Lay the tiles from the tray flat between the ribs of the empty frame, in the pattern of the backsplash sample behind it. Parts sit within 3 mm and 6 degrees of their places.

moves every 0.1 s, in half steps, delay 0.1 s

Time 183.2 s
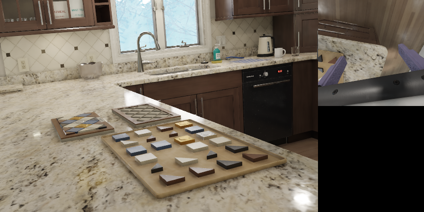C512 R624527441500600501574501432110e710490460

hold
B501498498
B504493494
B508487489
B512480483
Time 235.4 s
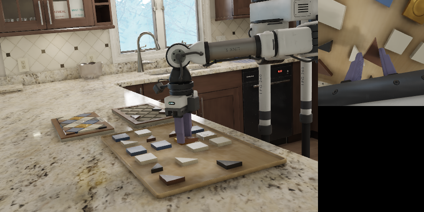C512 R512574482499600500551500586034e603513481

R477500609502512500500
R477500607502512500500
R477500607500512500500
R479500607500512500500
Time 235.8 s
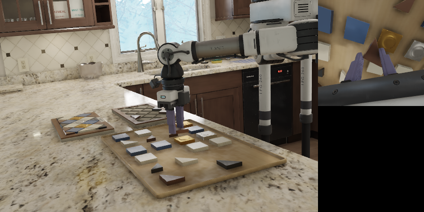C512 R507574505500600500558500581034e595511481

R479500607500512500500
R477498607502512500500
R477498607502512500500
R479500607500512500500
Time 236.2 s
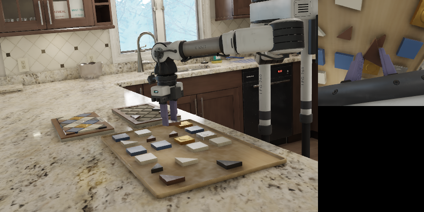C512 R503574528500600501565500576034e582510483

R479500607500512500500
R477500609502512500500
R477500609502512502500
R479500607500510502500
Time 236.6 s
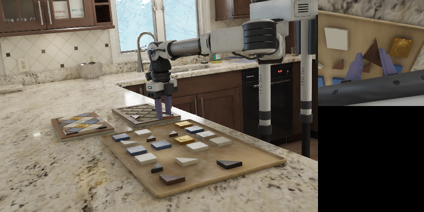C512 R499574551500600501572500570034e565509489

R479500607500510500500
R477498607500512500500
R477500607502512500500e417510556
R479500607502512500500
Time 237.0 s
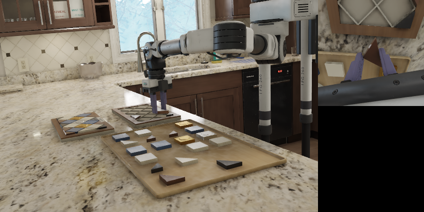C512 R494574574500600501577500564034e547509500

R479500607500512500500
R479498607500512500500
R479500607500512500500
R479500607502512500500
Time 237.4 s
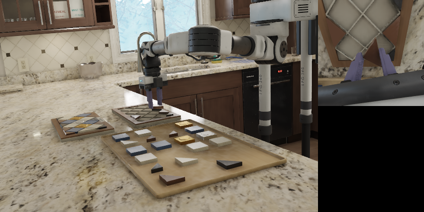C512 R490574594500600500582499558034e535509511

R477500607502512502500
R477500607500512502500
R479502607500512500500
R481506605500512500500
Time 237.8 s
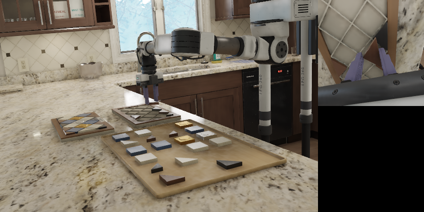C512 R485574619500600500587499549034e519510535

R482514595502510500500
R484520581502510502500
R487520555500510502500
R492518534500508500500
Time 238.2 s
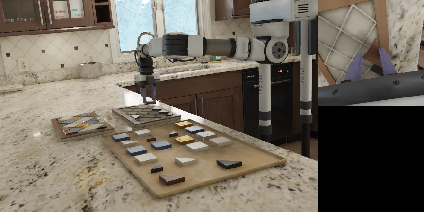C512 R482578637500600501590500543034e514513551

R497510516
R500504506
hold
hold
R498508500
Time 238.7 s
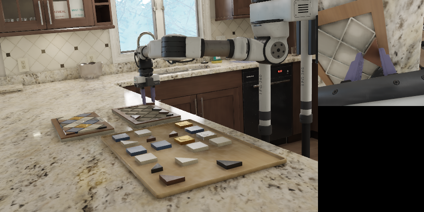C512 R482579639500600501591499541034e513514553

R498514500
R500516500
R500512500
R500508500
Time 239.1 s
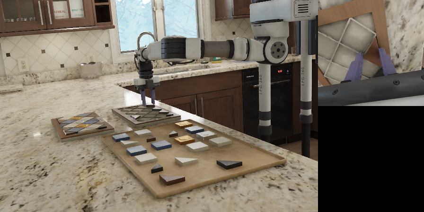C512 R481582639500600501591499541034e513516553

R500506500
hold
hold
hold
R500502500500500502510
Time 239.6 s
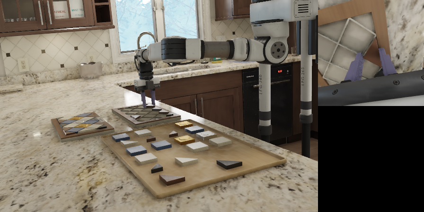C512 R482583639501600501591499541034e513516553

R500502500500500502506
hold
R498500500
hold
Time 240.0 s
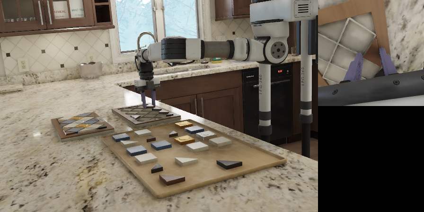C512 R482583639500600501591500541040e513516553

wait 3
R500490500
R500478496500502500500
R503470486500506500500
R507468470500510500500
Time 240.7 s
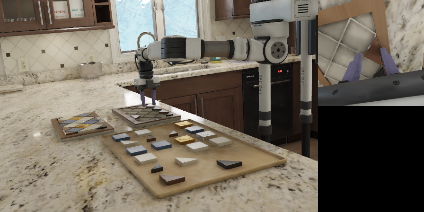C512 R481581638500600501591500541040e513515553

R512472449500516498500
R517478429500518498494
R520486411500518500500
R525492401500518500500
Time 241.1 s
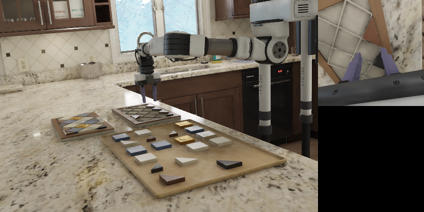C512 R484574626500600501596500529040e518511538

R525498395500518500500e544502406
R525500395498518500500e548508410
R525500397498518498500e554502414
R525500397498518498500e560500417
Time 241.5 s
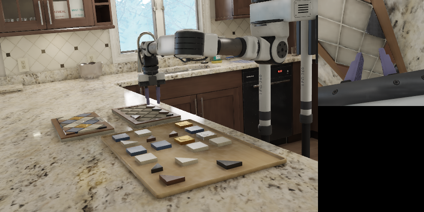C512 R489574607499600501598500518034e526511523

R525500395500518500500
R525500395500520500500
R523500395498520500500
R525500395498518498500
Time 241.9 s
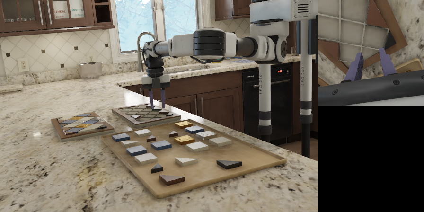C512 R494574585499600501600500504034e540512505

R525500395500518498500
R525500395500518500500
R525500397498518500500
R525500397498518500500e586510458
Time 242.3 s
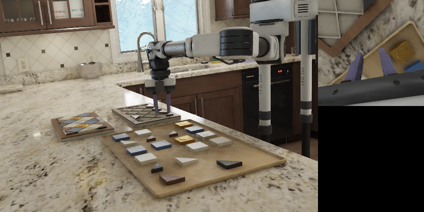C512 R500574560500600501599501489034e562513490

R525502397500518500500e586516464
R525508397500518498500
R522514407498518498500
R520520423498518500500
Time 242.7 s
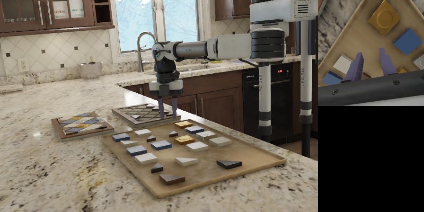C512 R504575541500600501597501477034e576515484

R513522445500516500500
R508520464500512500500
R503512484
hold
